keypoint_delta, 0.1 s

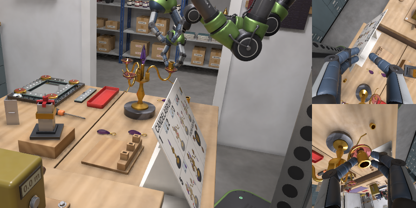R 102 350 1286, -4 91 -40, 83 -19 -52, 30, tips 0 -24 145, 12 24 147, -12 22 147. L 53 171 942, 21 85 -49, -96 11 -24, 22, tips 0 20 146, 12 -19 147, -12 -19 147. Base. Camera 602, 3 39 92, 100 -9 0

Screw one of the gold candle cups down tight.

R477499496540499485546502531t500501500i500500500m500499500 L500500500504500501496501499t500500500i500500500m500500500 B500500500
